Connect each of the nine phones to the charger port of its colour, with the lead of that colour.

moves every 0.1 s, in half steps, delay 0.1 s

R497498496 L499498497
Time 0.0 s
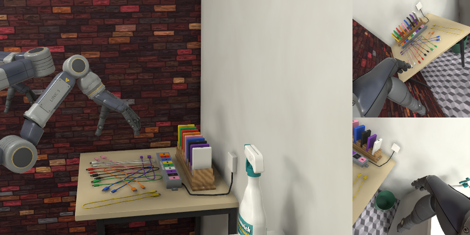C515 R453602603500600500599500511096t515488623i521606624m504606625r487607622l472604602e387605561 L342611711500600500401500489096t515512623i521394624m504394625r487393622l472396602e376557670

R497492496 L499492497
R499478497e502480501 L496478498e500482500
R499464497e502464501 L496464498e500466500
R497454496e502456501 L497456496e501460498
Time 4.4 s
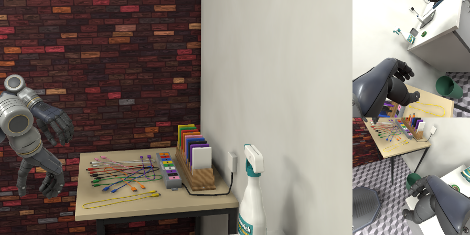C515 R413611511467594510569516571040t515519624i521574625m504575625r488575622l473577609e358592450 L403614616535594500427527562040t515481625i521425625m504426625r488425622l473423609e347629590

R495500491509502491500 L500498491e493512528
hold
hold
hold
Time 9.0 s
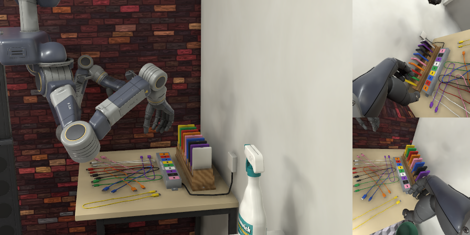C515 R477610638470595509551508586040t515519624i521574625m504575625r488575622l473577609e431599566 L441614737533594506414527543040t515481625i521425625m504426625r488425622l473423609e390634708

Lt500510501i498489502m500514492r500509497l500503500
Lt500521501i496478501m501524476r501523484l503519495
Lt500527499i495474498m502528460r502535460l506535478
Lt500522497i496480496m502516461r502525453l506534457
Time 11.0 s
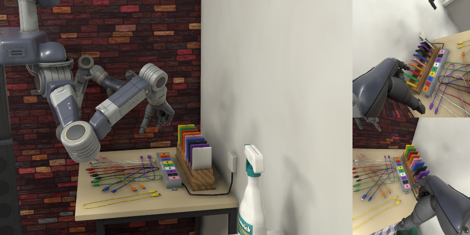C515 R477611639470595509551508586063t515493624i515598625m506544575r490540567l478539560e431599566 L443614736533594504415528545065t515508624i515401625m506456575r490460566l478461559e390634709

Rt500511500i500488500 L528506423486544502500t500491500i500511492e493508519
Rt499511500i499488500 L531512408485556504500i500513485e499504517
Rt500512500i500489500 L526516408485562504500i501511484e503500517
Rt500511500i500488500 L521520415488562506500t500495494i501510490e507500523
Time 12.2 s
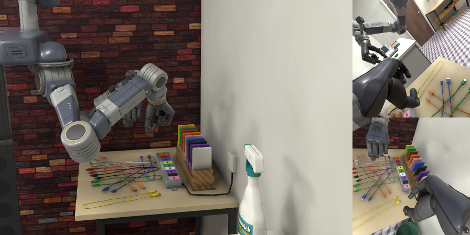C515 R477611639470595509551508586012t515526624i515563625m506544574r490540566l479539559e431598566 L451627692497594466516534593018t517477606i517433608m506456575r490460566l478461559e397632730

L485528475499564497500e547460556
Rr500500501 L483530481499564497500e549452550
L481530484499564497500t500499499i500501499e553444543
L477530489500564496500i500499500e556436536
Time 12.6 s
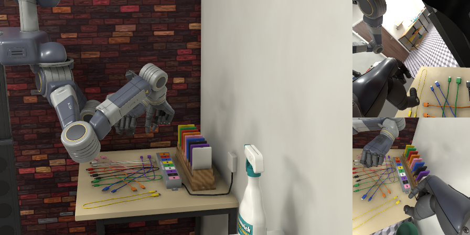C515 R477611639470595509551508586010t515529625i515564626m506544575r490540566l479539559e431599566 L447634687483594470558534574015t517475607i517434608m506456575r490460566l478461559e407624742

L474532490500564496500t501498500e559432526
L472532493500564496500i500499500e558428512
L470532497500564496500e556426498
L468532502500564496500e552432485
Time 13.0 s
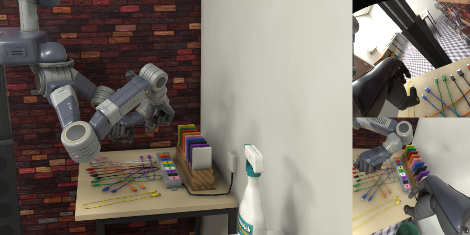C515 R477611639470595509551508586010t515529625i515564626m506544575r490540566l479539559e431599566 L442640685474595481587531539014t518473606i518433608m506456575r490460566l478461559e419609748

L464534505502564496500e545440475
L461536508501564494500e537452469
L460536510502564492500e526464468
L458536513502564492500e523464471
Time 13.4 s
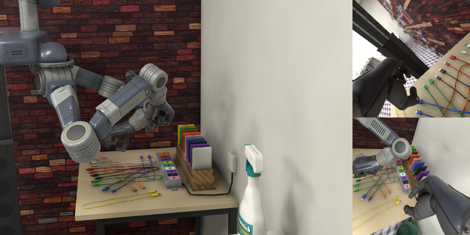C515 R477611639470595509551508586010t515529625i515564626m506544575r490540566l479539559e431599566 L435648687472596495596528494014t518473606i518433608m506456575r490460566l478461559e429596744

L454536518500564491500e525456472
R495504515497506507500 L452538521498564490500e523446475
R492512536494512517500 L450540525498562490500e521448470
R489530566489522528500 L450542531498562490500e514462476
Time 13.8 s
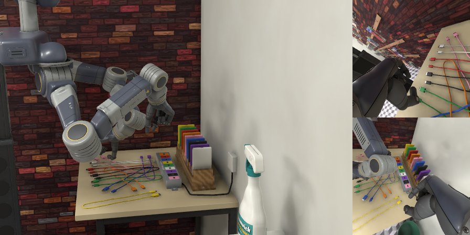C515 R477611641466594509553511584010t515529625i515564626m506544575r490540566l479539559e432598566 L425657691480598507584521449014t518473606i518433608m506456575r490460566l478461559e434587738

R484550594483530536500 L448542535496562489500e507486481
R479562610478534536500 L448542535494562488500e502500486
R477564613476536533500 L447544537494564490500e500508487
R476566610474538527500 L457540530495552493500e499510488
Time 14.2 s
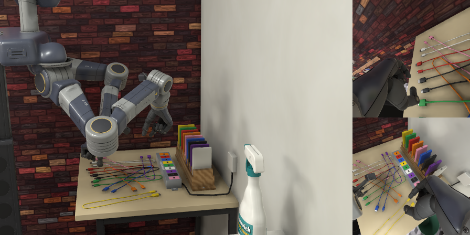C515 R473622661445583507564537568010t515529625i515564626m506544575r490540566l479539559e445597574 L415666699492599511552513416014t518473606i518433608m506456575r490460566l478461559e436582733

R476566610474538523500 L471532519495536496500e496518494
R477566609472538517500 L484520510496520498500e495518502
R477566609470538512500
R478556592472536507500
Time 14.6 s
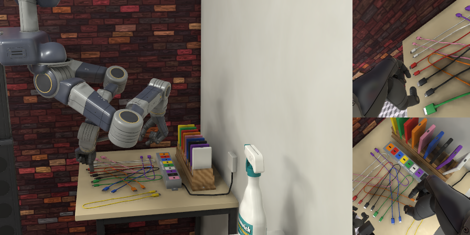C515 R468637684433574507570560539010t515529625i515564626m506544575r490540566l479539559e460597593 L410673702497600509531509405014t518473606i518433608m506456575r490460566l478461559e435585732

R481540568477530502500 L497500501
R486522538486520498500
R494506513495508497500
hold
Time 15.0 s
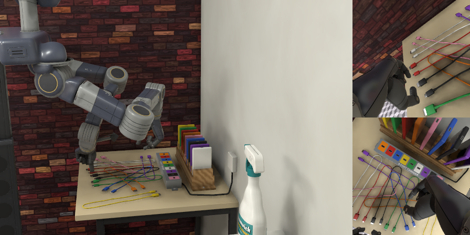C515 R465645697434574508574565516010t515529625i515564626m506544575r490540566l479539559e466597610 L410673703497600508531509405014t518473606i518433608m506456575r490460566l478461559e435586732

R498498499
hold
hold
hold
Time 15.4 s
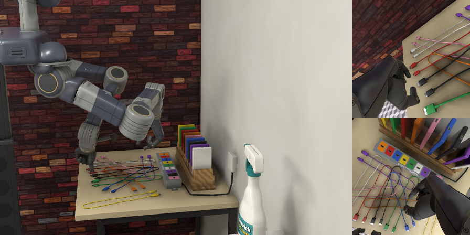C515 R465645697434574508575565516010t515529625i515564626m506544575r490540566l479539559e467597611 L410673702497600509531509405014t518473606i518433608m506456575r490460566l478461559e435586732

L500500500
hold
hold
L483518503501500498500
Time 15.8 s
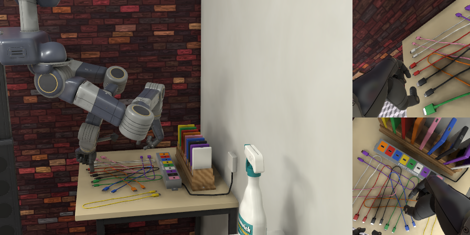C515 R465645697434574508575565516010t515529625i515564626m506544575r490540566l479539559e467597611 L410673702497600509531509405014t518473606i518433608m506456575r490460566l478461559e435586732

L469536505501502498500
L470534503
L479522499
L490516497
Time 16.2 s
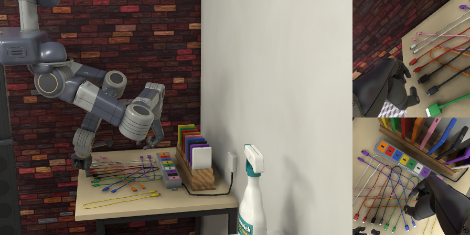C515 R465644697434574508575565516010t515529625i515564626m506544575r490540566l479539559e467597611 L405679703498600509530509405014t518473606i518433608m506456575r490460566l478461559e434590730

L499512502
L513506506
L524502509
L528500511
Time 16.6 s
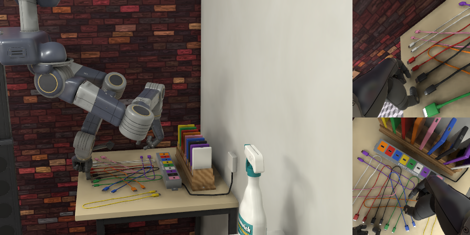C515 R465645697434574508575565516010t515529625i515564626m506544575r490540566l479539559e467597611 L407681703498600509530509405014t518473606i518433608m506456575r490460566l478461559e433592730

L526500510
L523500509
L517502506e503490504
L509502504
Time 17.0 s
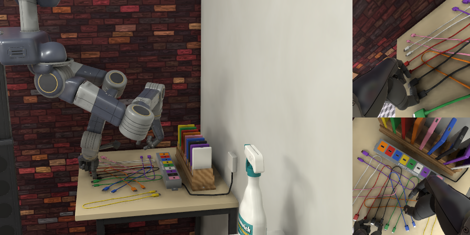C515 R465645697434574508575565516010t515529625i515564626m506544575r490540566l479539559e467597611 L413681705498600509530509405014t518473606i518433608m506456575r490460566l478461559e433590733

hold
L500500500t500501500
hold
hold
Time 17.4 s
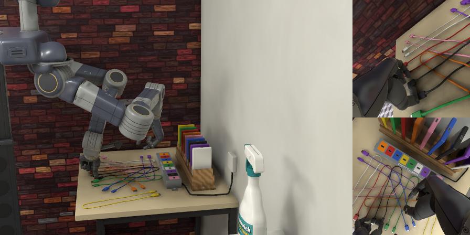C515 R465645697434574508575565516010t515529625i515564626m506544575r490540566l479539559e467597611 L414681706498600509530509405014t517473606i518433608m506456575r490460566l478461559e434589733

hold
L496500498
hold
hold
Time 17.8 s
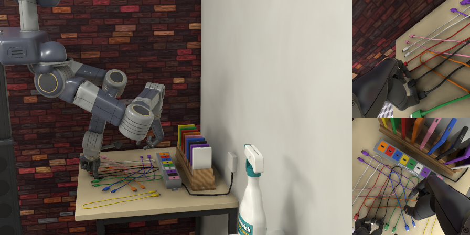C515 R465645697434574508575565516010t515529625i515564626m506544575r490540566l479539559e467597611 L414682705498600509530509405014t517473606i518433608m506456575r490460566l478461559e434589732

hold
Rt500495500i500505500 Lt500495500i500505500
hold
Li500505500
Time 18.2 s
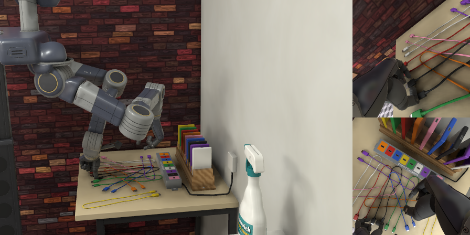C515 R465645697434574508575565516013t515527625i515566626m506544575r490540566l479539559e467597611 L414682705498600509530509405011t517471606i518435608m506456575r490460566l478461559e434589732

Li500505500
Lt500499500i500505500
Lt500498500i500505500
Lt500499500i500501500
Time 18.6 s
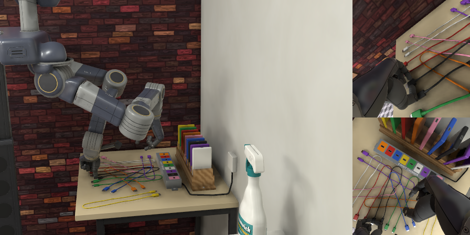C515 R465645697434574508575565516017t515524625i515569626m506544575r490540566l479539559e467597611 L414682705498600509530509405006t517468607i518440608m506456575r490460566l478461559e434589732

Lt501499498i501502498m500500499r500500499
Lt501496497i501505496m500500497r500500497l501499498
Lt501494497i501507496
L497496501m500500497r500500497l501499497
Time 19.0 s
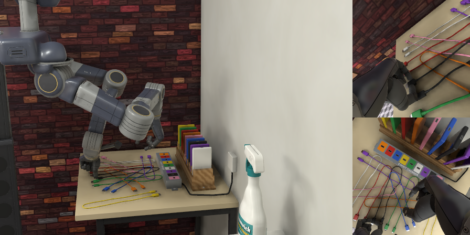C515 R465645697434574508575565516017t515524625i515569626m506544575r490540566l479539559e467597611 L414682705498600509530509405005t518468606i518441607m506456573r490460565l479461558e434589732

L497488501t501493497i502508497m500500497r500500497
L498478499m500500497l501500498
L498470499m500500497r500500497l500500498
R502496496496500500500 L506462501
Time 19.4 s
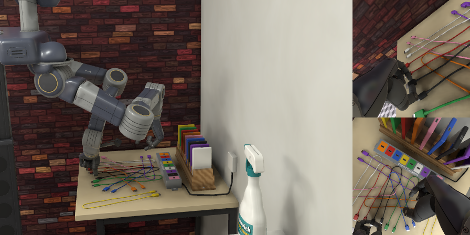C515 R465645697434574508574565516017t515524625i515569626m506544575r490540566l479539559e467597611 L413678705498600509530509405004t518468607i519441608m506456569r490460562l479460556e434588733

R510494489488502501500 L518454500m500500497r500499497l500500498
R527484475477504498500 L542452496496502494500e510454511
R548470461463508493500 L571456490489508481500i500508496m500500497r500499497l500499498
R561458456456510490500e530430539 L593460482483514470500
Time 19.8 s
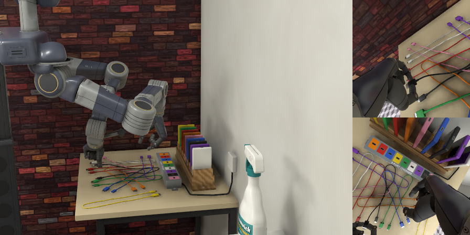C515 R470642693434576500575565506017t515524625i515569626m506544575r490540566l479539559e468593613 L421669704501600507529506405004t518468607i519441608m506456566r490459559l478460553e436581735

R561454460454510489500e528422549 L597466478481518462500t500493496m500499497r500499498l500499498
R545462471459508489500e521422548 L596468475481520456500
R520480481466506493500e513438546 L595470472486522451500
R505494489478504496500e506464534 L593470467491520449500r500498499l500499499
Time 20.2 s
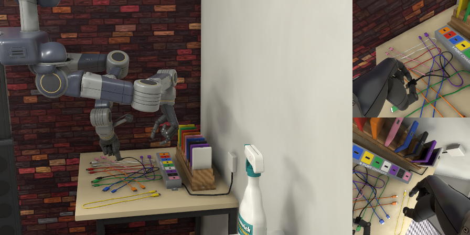C515 R481634684439577480579558481017t515524625i515569626m506544575r490540566l479539559e474578621 L443661699530595491515486402005t518468607i518441608m506455563r490458556l478459551e437570738

Re502484514 L591468462495514445500
R499500497 L588466460499508442500
L582466457501502443500
L567468461500496449500
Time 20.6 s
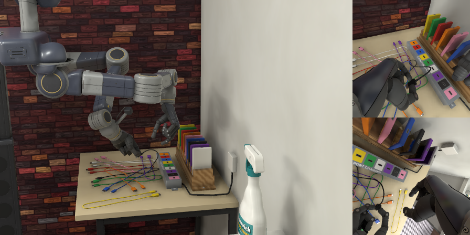C515 R482634683440576476580555476017t515524625i515569626m506544575r490540566l479539559e475573625 L465654690564575485498481402005t518468607i518441608m506455563r490457556l478458550e438566730

L544478472499492460500
L523486484500494473500
L509494495
hold
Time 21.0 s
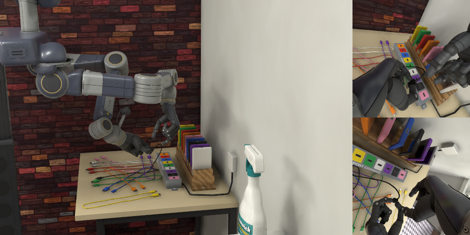C515 R482634683440576476580555476017t515524625i515569626m506544575r490540566l479539559e475573625 L475649685582556488498482402005t518468607i518441608m506455563r490457556l478458550e438569720

L497500501498500499500
hold
hold
R485522495500494500500t500507500i500494500
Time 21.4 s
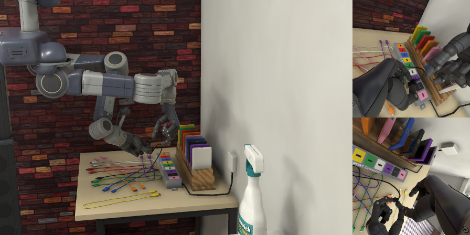C515 R482634683440576476580555476017t515524625i515569626m506544575r490540566l479539559e475573625 L475649685582556487498481402005t518468607i518441608m506455563r490457556l478458550e438569720

R474542494502490501500
R471546506t500507500i500494500
R476538517501498498500t500505500i500493500
R484524519t500505500i501493500
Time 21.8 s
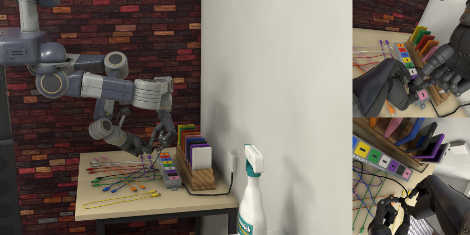C515 R478642683441576474580556480007t515531625i516563626m506544575r490540566l479539559e474577624 L475649685582556487498481402005t518468607i518441608m506455563r490457556l478458550e438569720

R491512514t500505500i501493500
Rt500505500i501493500
R496500503t500505500i500496500
Rt500502500i500497499
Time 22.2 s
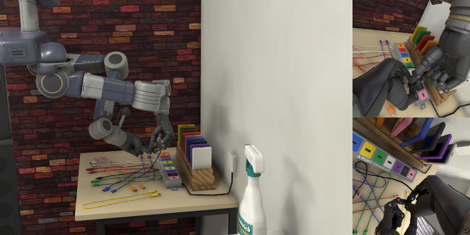C515 R476645685441576474581555480000t515536625i516556627m506544575r490540566l479539559e474579627 L475649685582556487498481402005t518468607i518441608m506455563r490457556l478458550e438569720

Rt500505498i501492497m500500499r500501499 L497498501
Rt501509496i502488495m500500497r500500497l500500498
Rt501514495i502487495
Rt502515495i502489496m500500497r500500497l501500497
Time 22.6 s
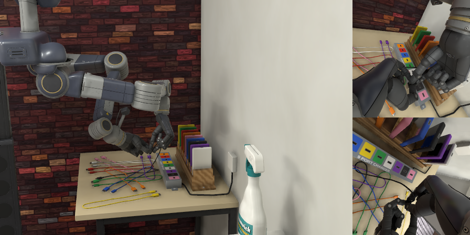C515 R476645685441577474581555480000t515535625i516553626m506544573r490540565l479540558e474579627 L475649685582556487498481402005t518468607i518441608m506455563r490457556l478458550e438569720

Rt502514496i502490496m500500497r500500497 Lt500494496i501506497
Ri502490496m500500497r500500497l501500498 Lt500498499i500502499
Rm500500497r500500497l500500498 L497500501t500501500i500499500
R497496501 L493498501t500503500i500498500
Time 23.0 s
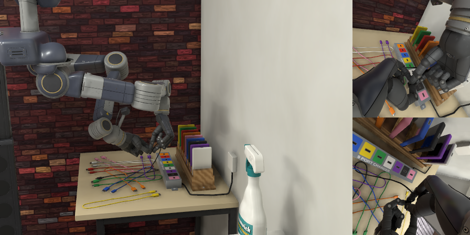C515 R476645685441577474581555480000t515535625i517553626m506544569r490540561l479540555e474579627 L474649685582556487498481402005t518468607i518441608m506455563r490457556l478458550e438569720

R499494502m500500497r500500497l500500498 L484494501t500504500i500496500
R505488503 L470488503t500505500i499495500
R507486503i501491496m500500497r500501498l500501498 L458484504501500503500t499510500i498488500m500501505r500502504l501502503
R504490502500500500500 L466486506501506512500t497516505i497481504m500501506l501503504
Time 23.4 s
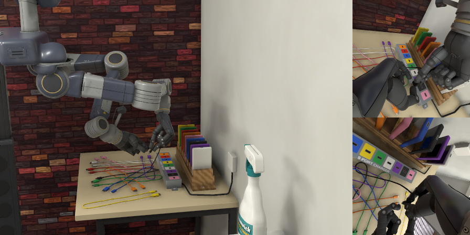C515 R477643686441576474581556480000t515534625i517552626m506544566r490539559l479540553e474579627 L470647685582556487498481402012t518473607i518436608m506455563r490457556l478458551e438569720

R500494500i501492496m500500497r500501499 L483494507500514522500t497518512i498477515m500500506r500502507l500502504
L497504512501524536500t498518516i499484516m500500506r500501504l500501502e498458550
R500500500501498498500m500501498r500501499l500501499 L502514514501534540500t501511512m500500505l500499504
R510506503503492490500 L504528515500544527500t500506506i500497504m500501504r500500502
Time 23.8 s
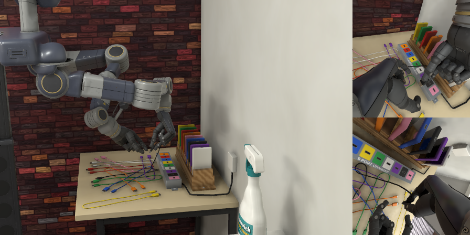C515 R478643686441576474581556481000t515534625i517552626m506544563r490540557l479541552e474578627 L467647687567571478488480403046t515494621i515411624m506456571r490459562l478461555e438563727

R521512503504486478500e502486496 L503540512502550510500i500498501
R531522506505478462500t502515495r499501499 L501548507513544491500t500501500m500500501r500500502l500500501
R535532506505472453500 L497548501526534477500t499500500r500500502
R536536504505472447500 L497538492543522476500
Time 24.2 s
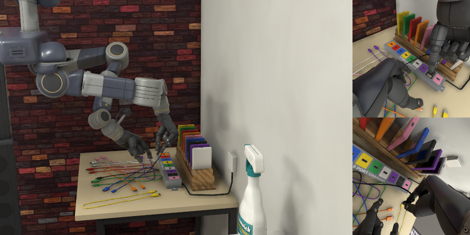C515 R484647687462587470592538493000t515534625i517552626m506545562r490542556l478542551e474576627 L467657689554576463458487410050t516497624i515409625m506457574r490459564l478460558e437561735

R536536504504478446500r500502499 L497528488552508480500l501501501
R531538506503484457500 L497518488546498487500
R525540508502490472500e498514514 L496508494536496490500
R515534505502496486500e497512510 L496502498520498496500t501500500
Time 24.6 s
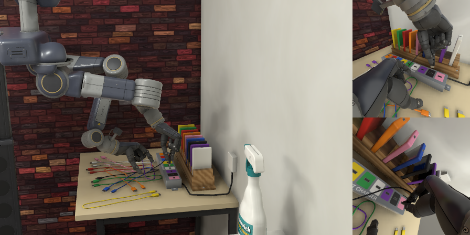C515 R493656688498595469599505509000t515534625i517552626m506545562r490543556l478542551e474578628 L467662687562577486453522415050t514498625i515409625m506456574r490459566l479461559e438571716

R503524504e497510505 L497500501507498499500
R497512501
hold
hold
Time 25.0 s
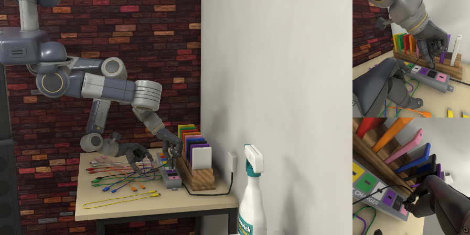C515 R495660688502595469600501510000t515534625i517552626m506545562r490543556l478542551e474580629 L467663687563577491454528416050t515497625i515409625m506456574r490459566l479461559e437573712

hold
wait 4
R499504502500502500500
R500510504502504501500
R499514506501504503500
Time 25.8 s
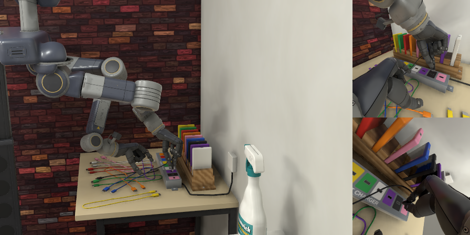C515 R495661688501595469600501509000t515534625i517552626m506545562r490543556l478542551e474580629 L467663687563577491454528416050t515497625i515409625m506456574r490459566l479461559e437573712

R500512504499504502500
hold
R497502501
Rt502516495i501493497
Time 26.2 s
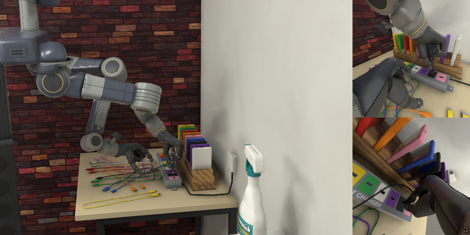C515 R495663689499595469600503506000t515534625i517552626m506545562r490543556l478542551e473582631 L467663687563577491454528416050t515497625i515409625m506456574r490459566l479461559e437573712

hold
R497498501503500499500
R496498498
R496500498504498497500
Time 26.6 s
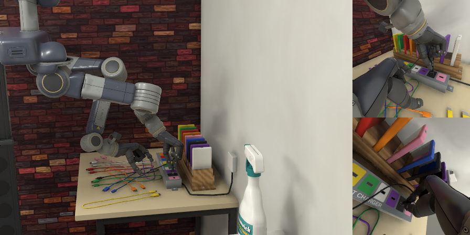C515 R495664689499595470600502506000t515535625i516552626m506545562r490543556l478542551e473582631 L467663687563577491454528416050t515497625i515409625m506456574r490459566l479461559e437573712

R496502498
R497504501
hold
R498500504
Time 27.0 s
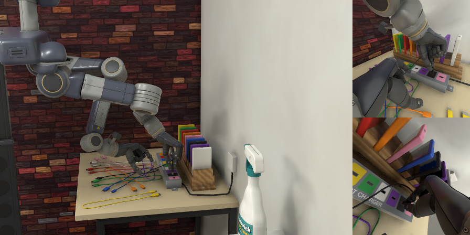C515 R495664689501596472600501507000t515535625i516552626m506545562r490543556l478542551e473583629 L467663687563577491454528416050t515497625i515409625m506456574r490459566l479461559e437573712

R496500503502500501500
R497500501506500501500
R498500495513498500500
R498502490520496501500
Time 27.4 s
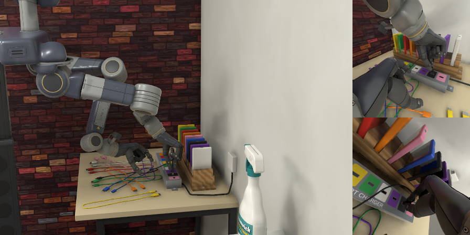C515 R495665689500596474600502507000t515535625i516552626m506545562r490543556l478542551e473583629 L467663687563577491454528416050t515497625i515409625m506456574r490459566l479461559e437573712

R497502488524506500500e497506454
R497504488525516499500e496510467
R495506491519510493500e494514471 L499500502
R494508495511500492500e494514480
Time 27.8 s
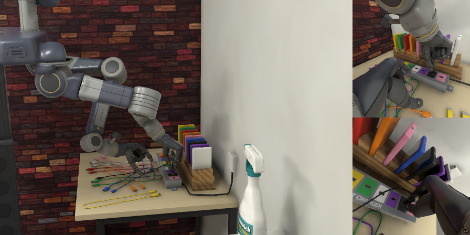C515 R495665688500599490600500503000t515535625i516552626m506545562r490543556l478542551e473584619 L467663687563577491454528416050t515497625i515409625m506456574r490459566l479461559e437573712

R498510499496496503500e500502504
R503510504487498514500e504494524
R500510504492500507500
R496510500502500496500t504516495
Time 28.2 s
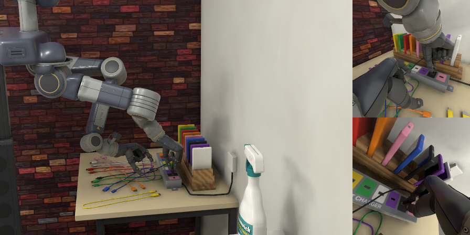C515 R495665688501600492600499504000t515535625i516552626m506545562r490543556l478542551e473584619 L467663687563577491454528416050t515497625i515409625m506456574r490459566l479461559e437573712

R493510497504500495500
L498498499
hold
hold
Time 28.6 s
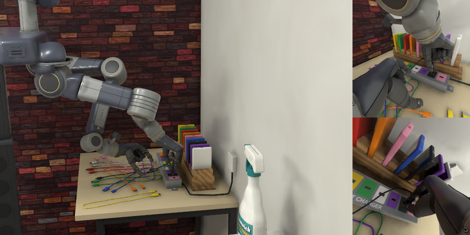C515 R495665688501600492600499504000t515535625i516552626m506545562r490543556l478542551e472584618 L467663687563577491454528416050t515497625i515409625m506456574r490459566l479461559e437573712

R493514497503500495500t505520493i502491496
R492518494505500494500t505528488i503483492m500500501r500499501
R497518496505500504500t505531486i504479490
R501516498499500515500i504477488
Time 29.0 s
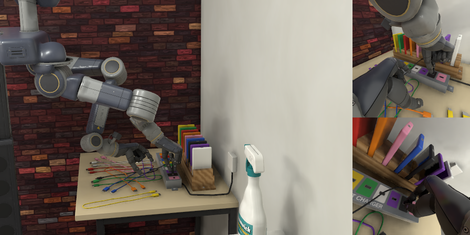C515 R495666688504600494600496504000t516536624i518553626m506545563r490543556l478542551e472586617 L467663687563577491454528416050t515497625i515409625m506456574r490459566l479461559e437573712

R497516501491500505500t502524489i503470485r500501500
R492518503485500489500t503523490m500500499e503504541
R495520502488500497500
R500520500495500511500
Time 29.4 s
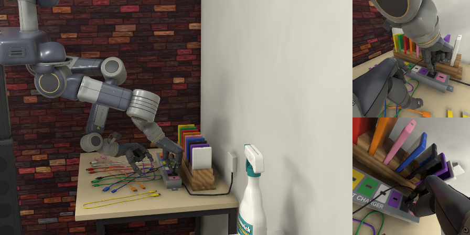C515 R495667688503599490600497504000t514541623i516556627m506545563r490543556l478542551e472585620 L467663687563577491454528416050t515497625i515409625m506456574r490459566l479461559e437573712

R499520493505500507500
R495520487513500495500
R496520489506502496500
R498520495495502502500
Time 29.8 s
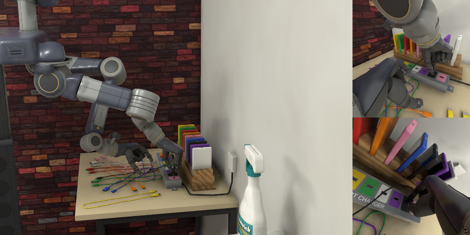C515 R495668688502600494600498504000t514540623i516555626m506545562r490543556l478542551e472586618 L467663687563577491454528416050t515497625i515409625m506456574r490459566l479461559e437573712

R496512498
R495504496496500503500
R498498495
R498494495
